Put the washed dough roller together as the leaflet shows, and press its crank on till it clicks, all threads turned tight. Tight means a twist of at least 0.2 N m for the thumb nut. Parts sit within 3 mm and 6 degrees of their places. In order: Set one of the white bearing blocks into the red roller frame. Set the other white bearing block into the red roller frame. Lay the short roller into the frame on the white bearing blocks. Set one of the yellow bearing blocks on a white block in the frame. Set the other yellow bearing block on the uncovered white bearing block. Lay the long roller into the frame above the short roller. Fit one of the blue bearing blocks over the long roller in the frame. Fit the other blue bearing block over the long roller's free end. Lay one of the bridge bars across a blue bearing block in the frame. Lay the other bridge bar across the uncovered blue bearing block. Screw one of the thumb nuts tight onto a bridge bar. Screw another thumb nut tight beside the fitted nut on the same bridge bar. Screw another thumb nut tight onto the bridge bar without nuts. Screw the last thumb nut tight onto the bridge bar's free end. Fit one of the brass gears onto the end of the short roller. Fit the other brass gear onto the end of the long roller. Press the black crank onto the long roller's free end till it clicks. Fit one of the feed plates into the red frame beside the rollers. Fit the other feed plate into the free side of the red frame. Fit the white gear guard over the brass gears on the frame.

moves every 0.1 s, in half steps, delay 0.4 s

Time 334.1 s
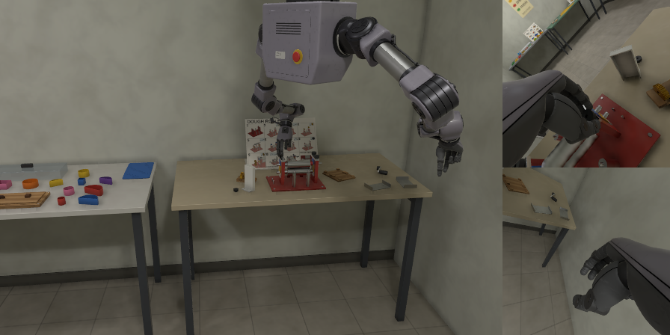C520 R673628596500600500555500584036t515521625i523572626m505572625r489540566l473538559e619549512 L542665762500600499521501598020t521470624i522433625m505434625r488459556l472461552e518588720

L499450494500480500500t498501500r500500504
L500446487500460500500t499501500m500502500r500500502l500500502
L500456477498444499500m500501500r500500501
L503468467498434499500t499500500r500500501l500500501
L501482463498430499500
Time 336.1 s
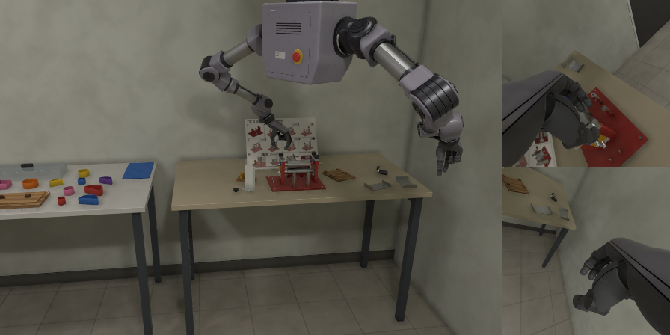C520 R673628596500600500555500584036t515521625i523572626m505572625r489540566l473538559e619549512 L539651741499600499400500502037t515479624i523427625m505427625r489460566l473462560e459553715

L487506478503430500500
L487508480500430500500
L486508479500430500500
L484508481502432501500
L482508481502430501500
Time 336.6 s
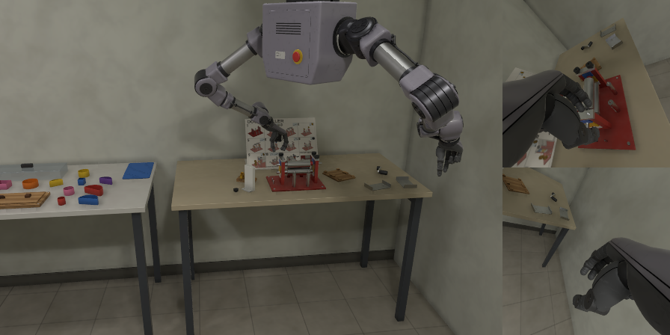C520 R673628596500600500555500584036t515521625i523572626m505572625r489540566l473538559e619549512 L536651735500600499417500444037t515479624i523427625m505427625r489460566l473462560e455564687

L483510482502432501500
L482510481500432500500
L480510483500430500500
L478512483500432500500
L476514485502432501500
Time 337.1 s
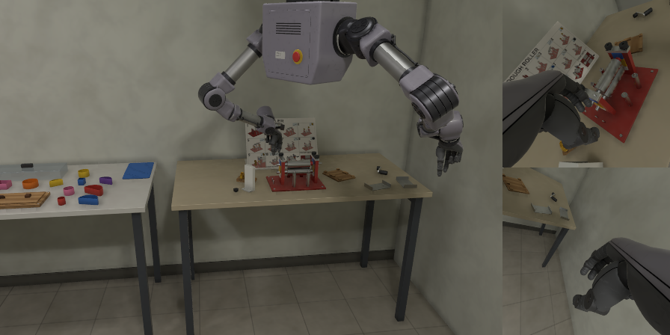C520 R673628596500600500555500584036t515521625i523572626m505572625r489540566l473538559e619549512 L532653730500600500466500406037t515479624i523427625m505427625r489460566l473462560e463574662

L474514485500432503500
L472514487499430502500
L467516488499430502500
L461520488500432500500
L444530488499442502500
